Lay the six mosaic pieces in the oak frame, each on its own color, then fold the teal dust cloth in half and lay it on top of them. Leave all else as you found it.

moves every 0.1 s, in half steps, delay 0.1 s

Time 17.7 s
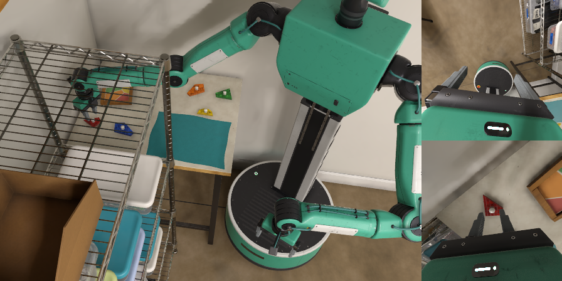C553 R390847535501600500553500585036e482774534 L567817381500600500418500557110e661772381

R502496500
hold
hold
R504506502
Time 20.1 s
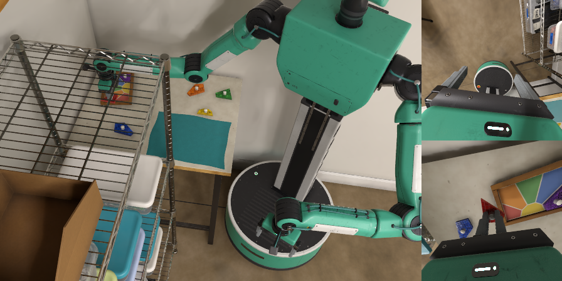C553 R412840562500600500501500600015e505790559 L567817381500600500418500557110e661772381

R551530563500462500500e545512543
R533536536500478500500
R512530514
R504518502
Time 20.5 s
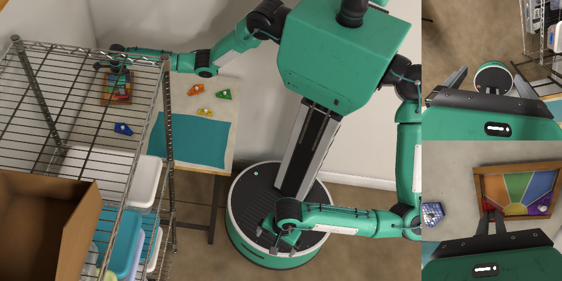C553 R419847570500600499484500599015e512792564 L567817381500600500418500557110e660772381

hold
hold
hold
hold
R502500500
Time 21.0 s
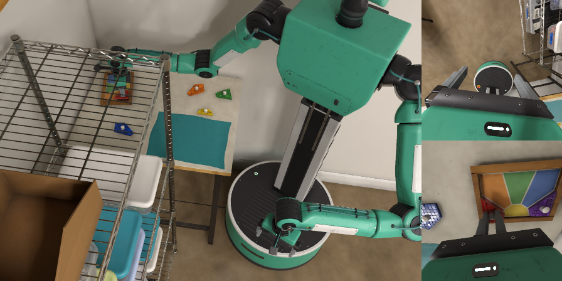C553 R419848571500600500484500599015e512792564 L567817381500600500418500557110e660772381

R502502500
R504508500
R504512500
R504512500
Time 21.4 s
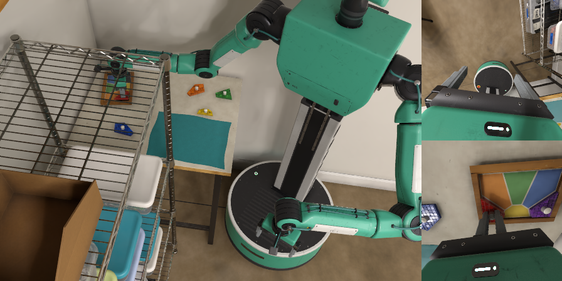C553 R419850570500600500484500599015e512792564 L567817381500600500418500557110e661772381

R502506500
R502502500
R502500500500498500512
hold
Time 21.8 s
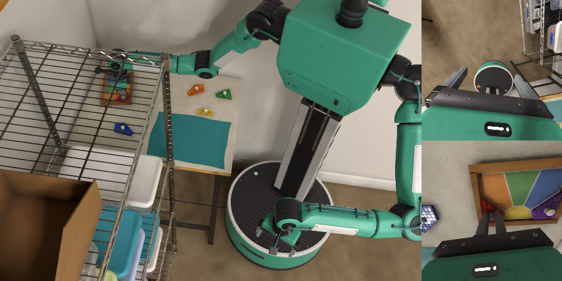C553 R419852570500600500484500599018e512792564 L567817381500600500418500557110e661772381

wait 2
R502494500
R502482500
R506466502
R526448506
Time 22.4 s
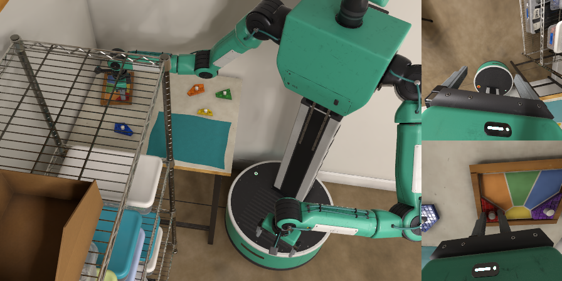C553 R419850570500600500483500599027e512792564 L567817381500600500418500557110e660772381

R552438511500496500503
R586456519500492500500
R614480526500490500500
R632498528500488498500
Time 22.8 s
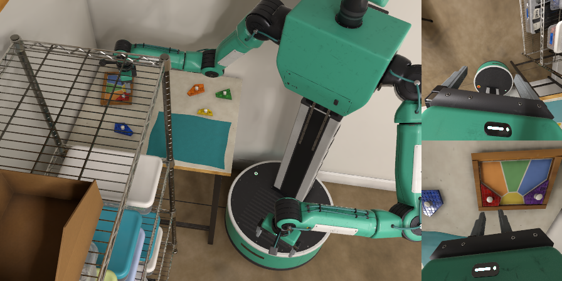C553 R431840573499600500480500598030e527796570 L567817381500600500418500557110e661772381

R634500528500488498500
R632500528500488498500
R632500528500488500504
R632500528500488500500
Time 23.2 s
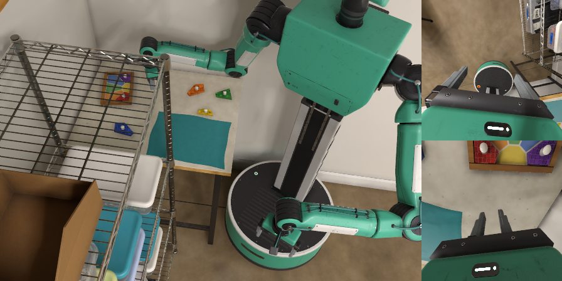C553 R454840578500600500472500596030e547799575 L567817381500600500418500557110e660772381

R632500528500488500500e626490508
R630500528500488498500
R628502528500490498500
R616510526500490498500
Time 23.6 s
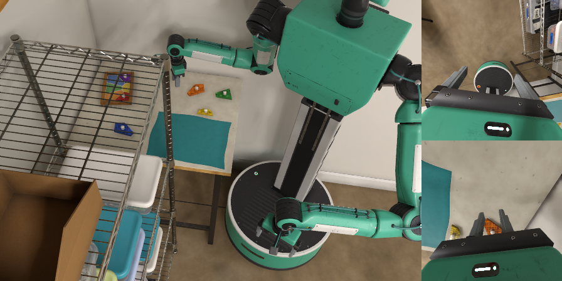C553 R481840583499600500464500593034e574797577 L567817381500600500418500557110e660772381

R598520520500492500503
R562530513500494500500
R528532506
R506520502
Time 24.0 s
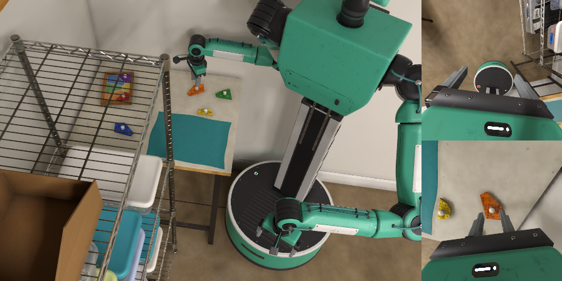C553 R502845588500600500458499591037e594791576 L567817381500600500418500557110e660772381

R502508502
hold
hold
hold
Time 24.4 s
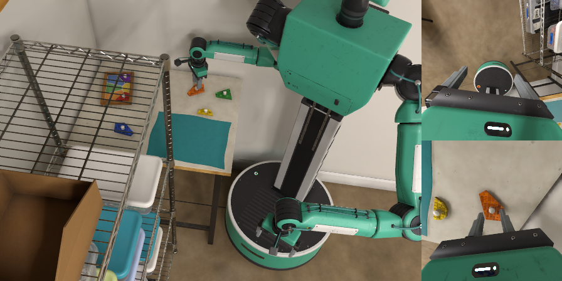C553 R502847588500600500458500591037e594791576 L567817381500600500418500557110e660772381

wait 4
R500500502
hold
hold
hold
R500506502
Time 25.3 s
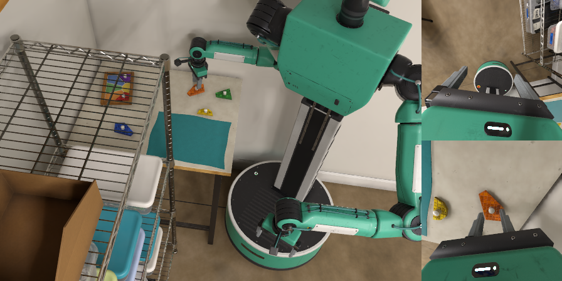C553 R502847588500600500458500591037e594791576 L567817381500600500418500557110e660772381

R500516500498500500493
R500528500
R502532502500500500488
R502526502
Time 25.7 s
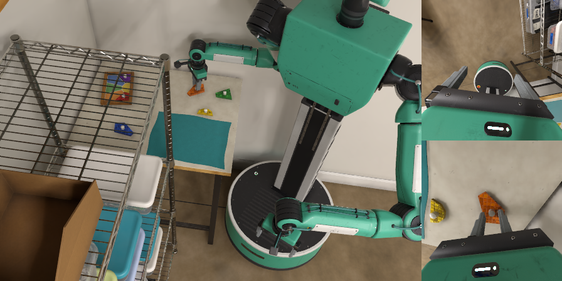C553 R502852588500600500458500591018e594792575 L567817381500600500418500557110e660772381

R502518500e498506488
hold
R502502502500500500482
hold
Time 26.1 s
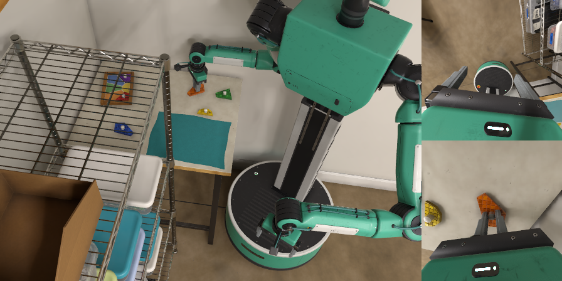C553 R502854588500600500458500591015e593793574 L567817381500600500418500557110e660772381

R502500502
R502490502
R500472502
R496444500500506500500
R486428498500516500500
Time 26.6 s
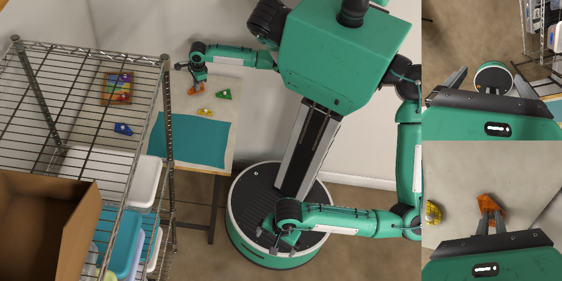C553 R502850588500600500459500591015e594792575 L567817381500600500418500557110e660772381

R454440495500546500500
R420466489498578500500
R400488486498596500500e379564432
R394496484500600500500
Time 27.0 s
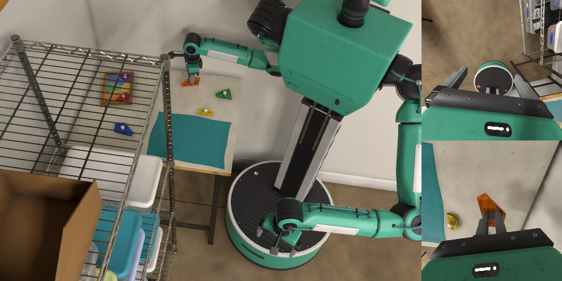C553 R490840586500600499497501600015e577801568 L567817381500600500418500557110e660772381

R396498484500602500500
R398498486500602500500
R398498486500602500500
R398498486502602500500
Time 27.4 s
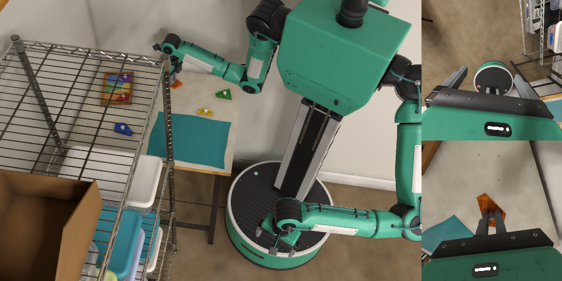C553 R468840583500600499565501576015e550807552 L567817381500600500418500557110e660772381

R396498484502600500500
R396498484500602500500
R396496484500602500500
R396496484502602500500
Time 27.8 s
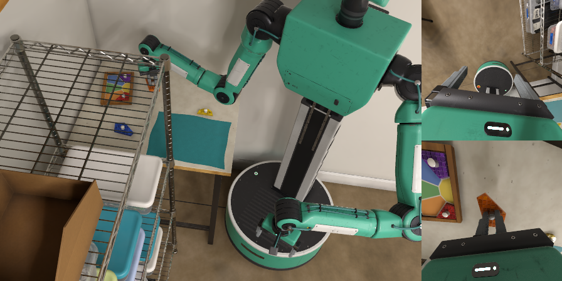C553 R446841580501600499599500513015e524804537 L567817381500600500418500557110e660772381

R398496486502600500500
R398496486502600502500
R398496486502602502500
R400498484502600500500
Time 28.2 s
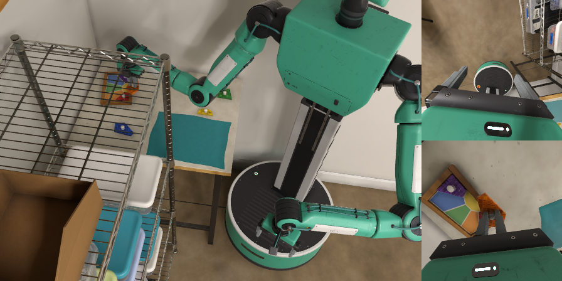C553 R425840576501600499583499444015e501792527 L567817381500600500418500557110e660772381

R410512485502588500500
R428528489502570502500
R458534495500542504500
R484528498
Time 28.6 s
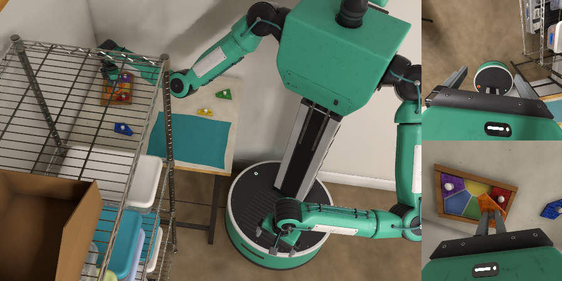C553 R407845573501600499538499407015e487780528 L567817381500600500418500557110e661772381

R500516500502504502500
R502504500502500500500
hold
R502498502
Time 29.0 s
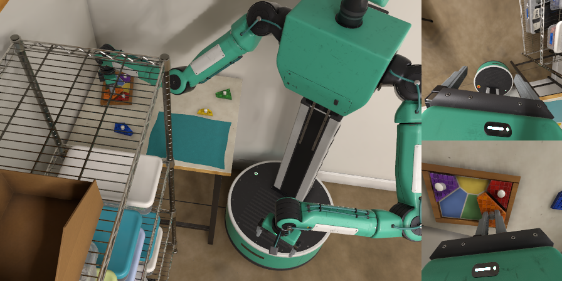C553 R406848573500600500535500406015e487780528 L567817381500600500418500557110e661772381

hold
hold
R504496500
R506496500
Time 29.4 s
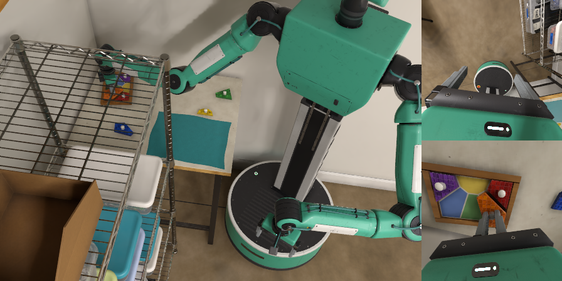C553 R406848573500600500535500406015e487780529 L567817381500600500418500557110e661772381

hold
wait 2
R502498500
R500500498
hold
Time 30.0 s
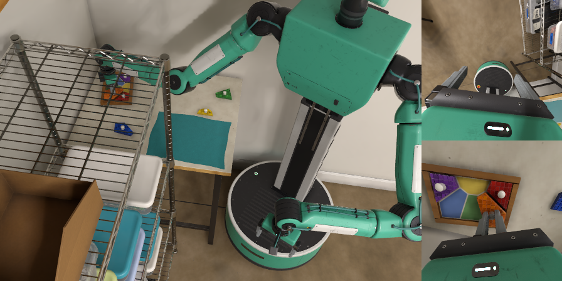C553 R407848573500600500535500406015e487781528 L567817381500600500418500557110e661772381

R502498498
R502506498
R502512500
R502512502
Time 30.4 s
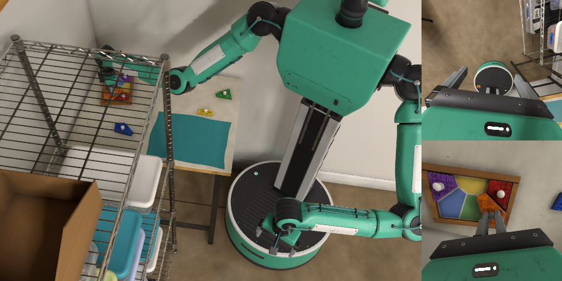C553 R406850573500600500535500406015e487780529 L567817381500600500418500557110e661772381

R504506500
hold
R504498500500500500511
hold
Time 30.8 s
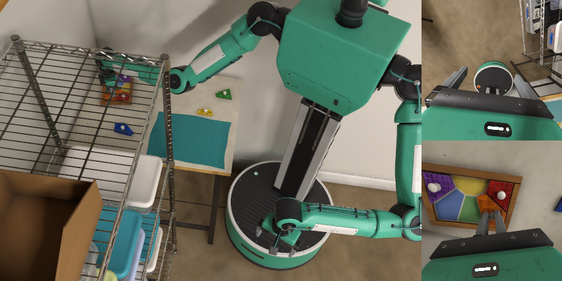C553 R407852573500600500535500406015e487781529 L567817381500600500418500557110e661772381

hold
hold
R502496500
R502484500
R502470498
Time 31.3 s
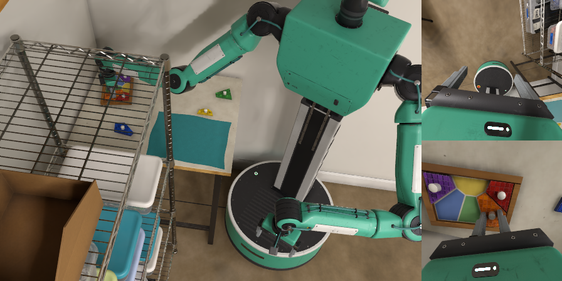C553 R407851573501600500535500406026e487780529 L567817381500600500418500557110e661772381

R508450486500496502500
R516438468500490500504
R527452436500480500500e529522444
R535476405500470500505
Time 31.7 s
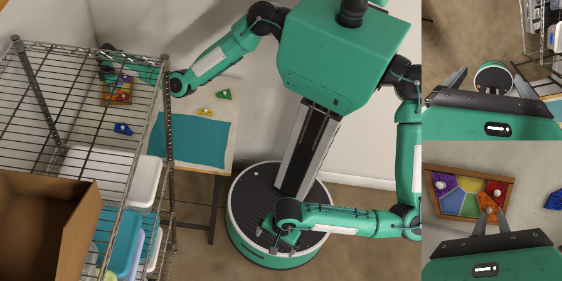C553 R408841568500600500539500408030e490783521 L567817381500600500418500557110e661772381

R542494389500464500500
R542496385500464500503
R544498387500464500500
R542500391498464500500
